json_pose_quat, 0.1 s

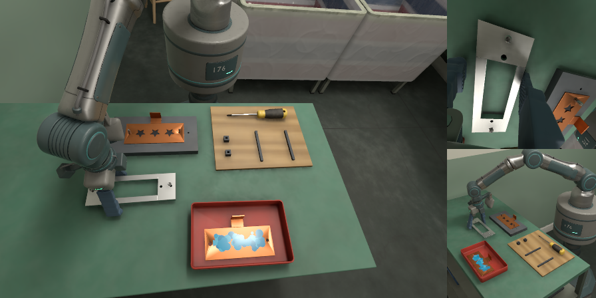R 489 -495 16, -16 7 -98, -91 38 18, 88. Base. Camera 818 -426 604, -41 33 -85, 47 88 11
{"arm": {"position": [0.489, -0.495, 0.016], "rotation": [0.048, 0.551, -0.830, -0.075], "gripper": 0.088}, "base": [0.000, 0.000, 0.000]}

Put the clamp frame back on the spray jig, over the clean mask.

{"arm": {"rotation": [0.048, 0.551, -0.830, -0.074]}}
